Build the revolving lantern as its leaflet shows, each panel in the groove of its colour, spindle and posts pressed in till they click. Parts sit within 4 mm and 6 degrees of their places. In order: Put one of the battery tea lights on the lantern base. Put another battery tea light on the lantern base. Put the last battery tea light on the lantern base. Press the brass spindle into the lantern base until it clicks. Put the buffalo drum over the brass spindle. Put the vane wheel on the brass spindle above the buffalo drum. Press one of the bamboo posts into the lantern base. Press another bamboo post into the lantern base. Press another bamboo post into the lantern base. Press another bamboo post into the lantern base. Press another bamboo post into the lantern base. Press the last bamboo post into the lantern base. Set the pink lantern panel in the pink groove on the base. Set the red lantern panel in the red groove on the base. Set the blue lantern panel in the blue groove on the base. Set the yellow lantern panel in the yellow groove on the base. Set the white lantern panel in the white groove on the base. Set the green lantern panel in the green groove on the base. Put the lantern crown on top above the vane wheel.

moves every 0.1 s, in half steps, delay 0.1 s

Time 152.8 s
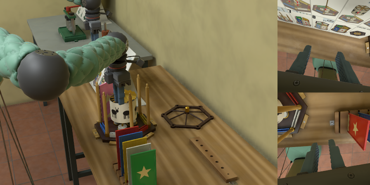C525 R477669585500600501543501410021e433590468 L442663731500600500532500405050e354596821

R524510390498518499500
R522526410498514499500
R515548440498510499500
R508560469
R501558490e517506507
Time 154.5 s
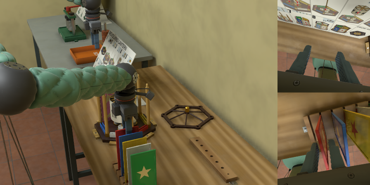C525 R482687564500600500533500406021e421592461 L442663731500600500532500405050e354596821

hold
hold
R497498501500502500479
hold
hold
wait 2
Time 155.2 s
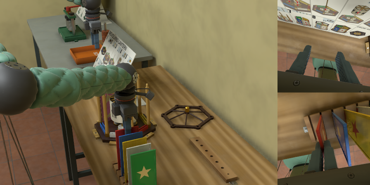C525 R482687565500600500532500405004e422592461 L442663731500600500532500405050e354596821

hold
R497488501
R497472501
R497448503500498500500
R498422512500496500500
R502402528500494500500
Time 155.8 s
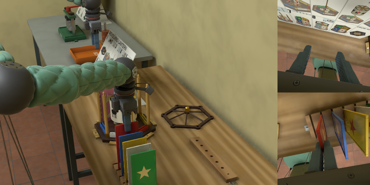C525 R481680565500600500533500406004e420591460 L442663731500600500532500405050e354596821

R506398548500490500500
R509406566500484500500
R511412579500482500500e573478548 Le509502497
R513418586500480500500e583476557
R514424590500480500500e585472564
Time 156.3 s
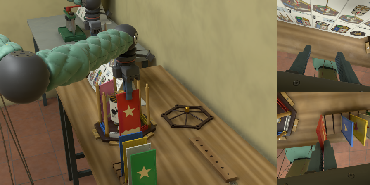C525 R485654582500600500546500411004e432585468 L442663731499600500532500405050e355596821

R511432592500478500500
R511432593500478500500
R513430594500478500500
R514432597500478500500
R513436598500478500500e578468587
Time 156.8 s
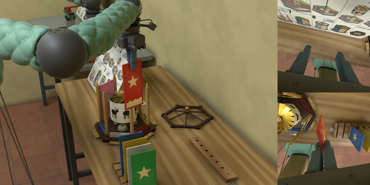C525 R489637606500600500562500422004e452578485 L442663731500600500532500405050e354596821

R513442600500478500500e575466595
R513456594501478498500e566474590
R509484580501482498500e555494578
R507516559502486501500e542506561
R503546530502492501500
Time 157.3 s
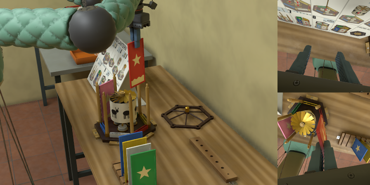C525 R492630627500600499574500433004e464573502 L442663731500600500532500405050e354596821

R501562509
R498570499
R499580497
R499596497e512540516
R498608499e512542516
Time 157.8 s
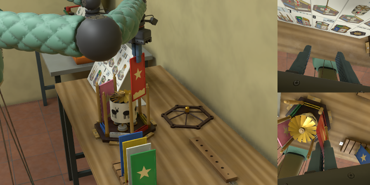C525 R492651630500600500576500435004e468582506 L442663731500600500532500405050e354596821

R498610499
R496606499
R498580499
R496564499
R498540499
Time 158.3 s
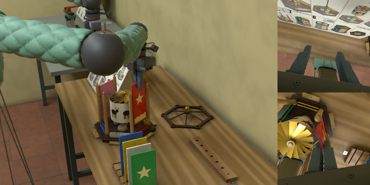C525 R493674630500600500576500435004e469591508 L442663731500600500532500405050e354596821

R496524499
R498508499
hold
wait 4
R499498497
hold
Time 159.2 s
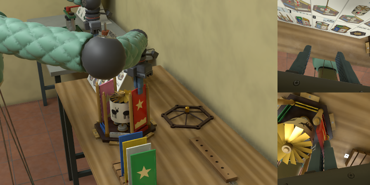C525 R492679630500600500576500435004e469594509 L442663731500600500532500405050e354596821

hold
R497496497
hold
hold
R498502499
R498506499498500499500
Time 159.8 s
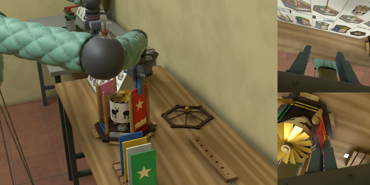C525 R492679629500600500576500435004e469594508 L442663731500600500532500405050e354596821

R498508499
R498508499e508504515
R498508499e508502515
R498508499
R498510499
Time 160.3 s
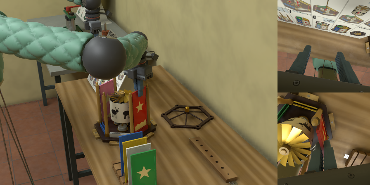C525 R492682629500600499576500435004e470594509 L442663731500600500532500405050e354596821

R498510499
R498510499
R498508499
R496504499
hold
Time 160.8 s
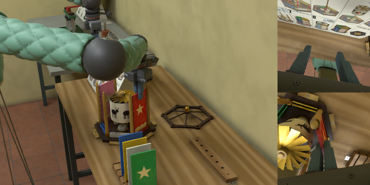C525 R492685630500600499576500435004e470595510 L442663731500600500532500405050e354596821

R499498497
hold
hold
R498498499
R498498499500500500510
R498498499500500500508
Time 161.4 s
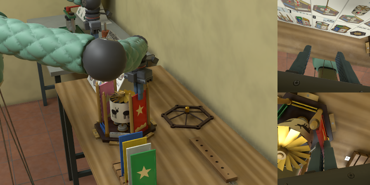C525 R492685629500600500576500435004e470595510 L442663731500600500532500405050e354596821

hold
hold
R498490499
R498476499
R498454499
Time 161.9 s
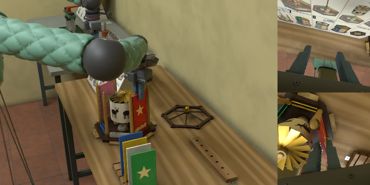C525 R492683629500600499576500435012e470595510 L442663731500600500532500405050e354596821

R497432497
R497424484501502498500
R494434460500508500500
R491454434500514500509e469480453
R490476411500518500500e452488431
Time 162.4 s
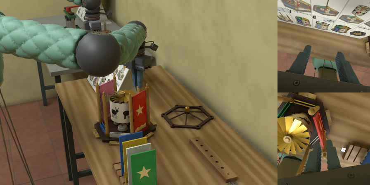C525 R492669624500600500573500432012e467590504 L442663731500600500532500405050e354596821

R489492394500520500500e440496418
R488502391500522500500
R487502393500522500500
R487502389500522500500
R486502391500522500500
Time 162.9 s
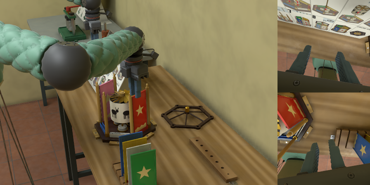C525 R489668597500600500559500419021e450588483 L442663731500600500532500405050e354596821

R487502393500522500500
R487502393499522502500
R487500393499522502500
R487506395498522499500
R488518404498520499500
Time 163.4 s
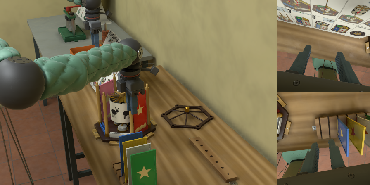C525 R486669569500600501542501409021e425590463 L442663731500600500532500405050e354596821

R488534423500516500500
R493552454500510500500
R496560480
R499556496
R498542499e524504512
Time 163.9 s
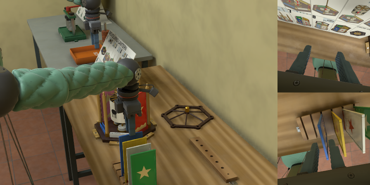C525 R485681555500600500533500406021e413591456 L442663731500600500532500405050e354596821

R497528501e522500511
R496512501
hold
hold
hold
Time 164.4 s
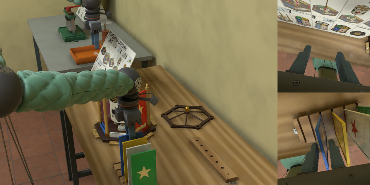C525 R484687555500600500533500406021e415591457 L442663731500600500532500405050e354596821

hold
hold
hold
R499496502
hold
hold
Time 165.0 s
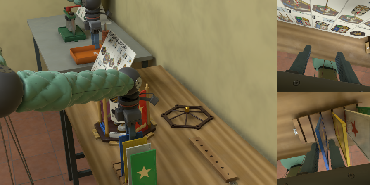C525 R485687555500600500533500406021e415591457 L442663731500600500532500405050e354596821

hold
R497496501500500500479
hold
hold
hold
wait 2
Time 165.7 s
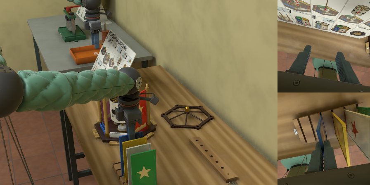C525 R485687555500600500533500406004e415591457 L442663731500600500532500405050e354596821

R497490501
R497474501
R494448505500502500500
R493420510500506500500
R488402524500512500500
R482396543500522500500
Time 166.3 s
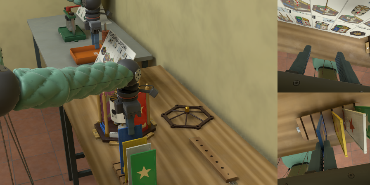C525 R484675556500600500530500405004e412590456 L442663731500600500532500405050e354596821

R476406557500530500500
R473416567500536500500
R471428573499538502500e558484531 Le509504497
R470438575499540502500
R471444573500540500500
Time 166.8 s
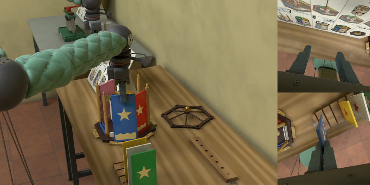C525 R478653572500600500501500400004e422586461 L442663731500600500532500405050e355596821

R469450572500540500500
R469454572500538500500
R469456574500540500500
R469458572500540500500e567478552
R470458575500540500500e569472555
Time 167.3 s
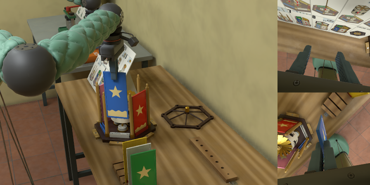C525 R472643589500600499469500405004e433583469 L442663731500600500532500405050e355596821

R470458575500538500500
R469458574502540501500
R469460572502540501500
R470460570500540500500
R469462572500540500500e563470574
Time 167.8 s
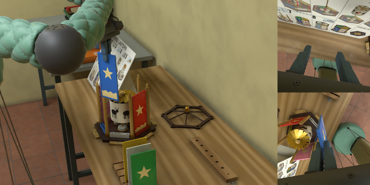C525 R465632608500600500437500422004e449577483 L442663731500600500532500405050e355596821

R471466573500540500500
R469472574500540500500
R471482573500538500500
R473498567502538501500e548486576
R473522561502534501500
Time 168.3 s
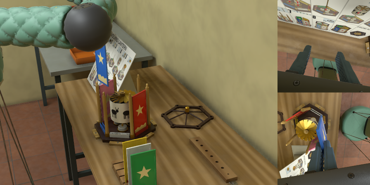C525 R457625629500600499412500452004e466569505 L442663731500600500532500405050e354596821

R481544542501526498500
R486562525501514498500
R494568506502506501500
R496574499502502501500e508540507
R499580497e508540507
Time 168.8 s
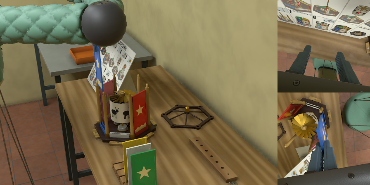C525 R454639637500600500406500467004e471575513 L442663731500600500532500405050e354596821

R499594497e509548511
R499608497e509558511
R498612499
R498604499
R497586497
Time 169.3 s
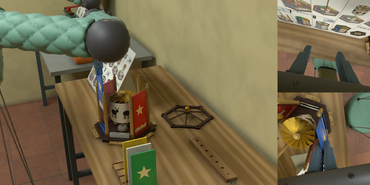C525 R454666637500600500406500467004e473589515 L442663731500600500532500405050e354596821

R499562497
R499542497e503522509
R498522499e505506510
Re504502508
R498500499
